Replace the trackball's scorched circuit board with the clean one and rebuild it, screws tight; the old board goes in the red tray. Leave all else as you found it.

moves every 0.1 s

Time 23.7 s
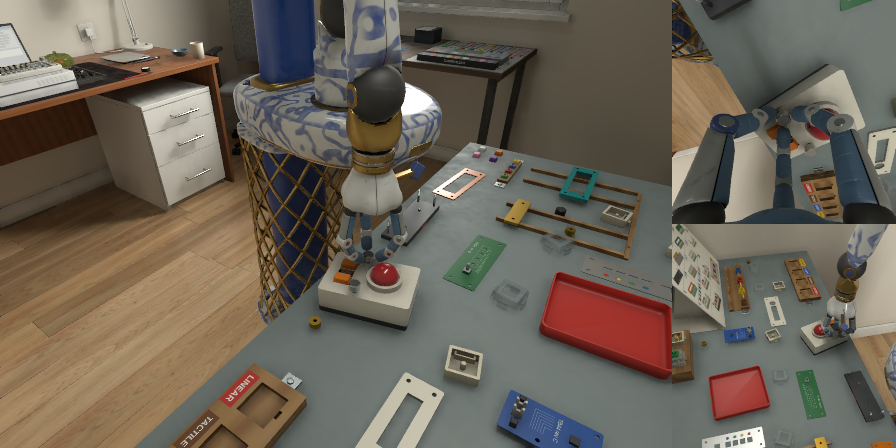C534 R513601382500600500499500400022t500481647i517509646m483509647e506461406

R500500500500561500500
R500500500500561501500
R501499500500562501500
R500500499499562501500i500503501e511500500
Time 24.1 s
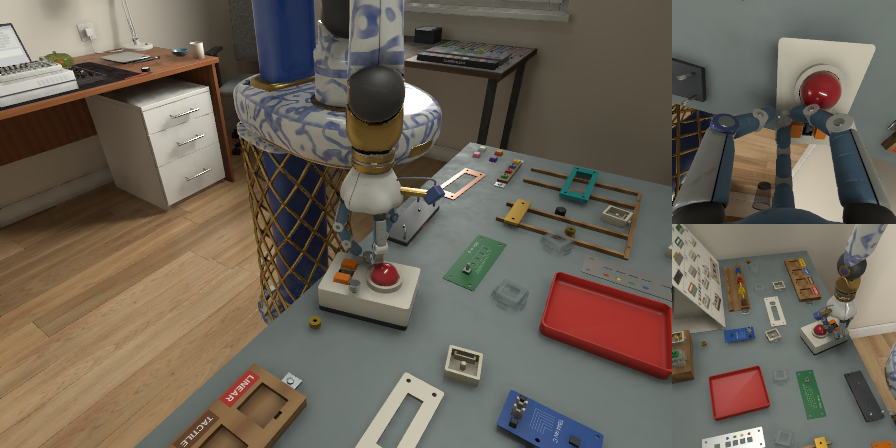C534 R513601382500600500421500439022t500481647i516508646m483509647e512461406

R500500499499561501500
R500501500500561500500
R500503501500562500500
R499503500500548501500i500499500
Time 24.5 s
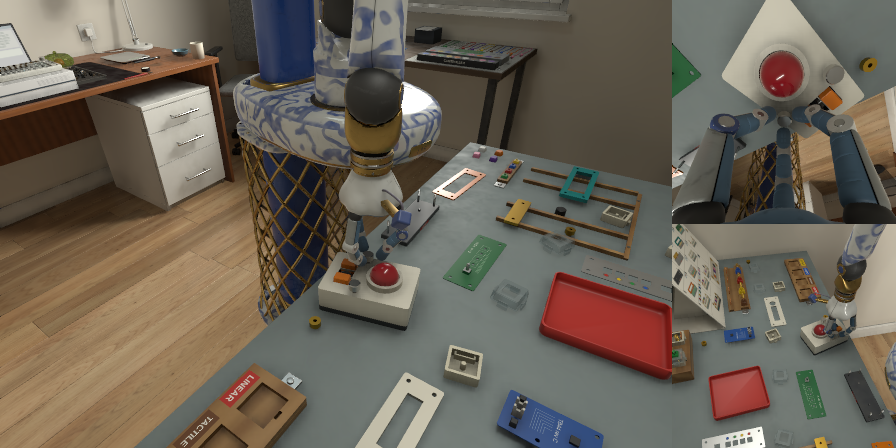C534 R513602382500600500403500523022t500481647i516510647m483509647e517461406

R500501500500523501500
R501500500500506500500
hold
hold
Rt500505500i495498500m505498500
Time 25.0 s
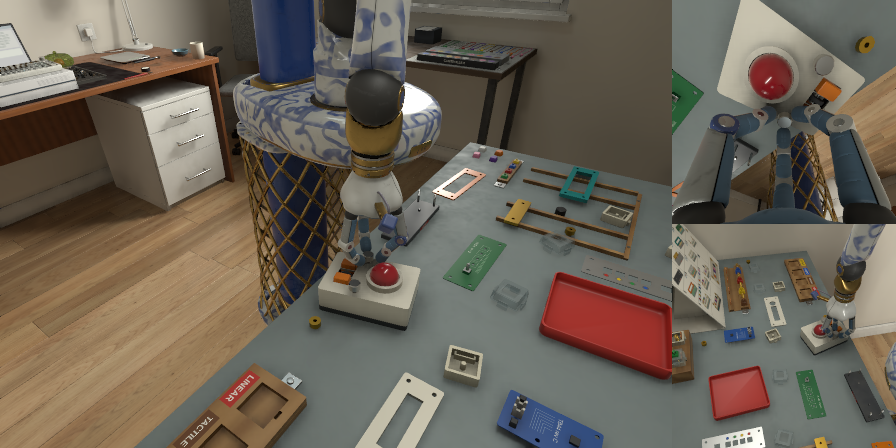C534 R513602382500600500406500534022t500481647i516509647m483509647e519462406

hold
Rt500506500i495497500m505498500
Rt500506500i499500500m501500500
Rt500504498i495497497m506497497
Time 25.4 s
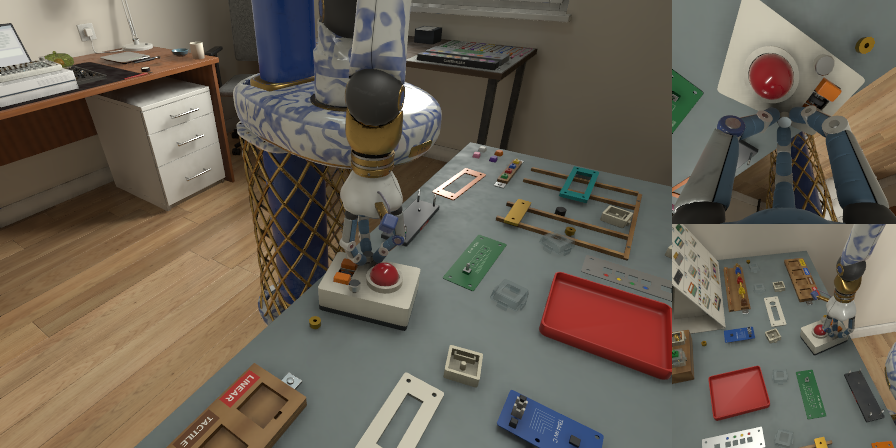C534 R513602382500600500406500534015t500485647i514508648m486508648e519462406

Rt500508495i488493493m512493493
Rt500512492i482489489m518490489
hold
R500499500500486500500i483491490
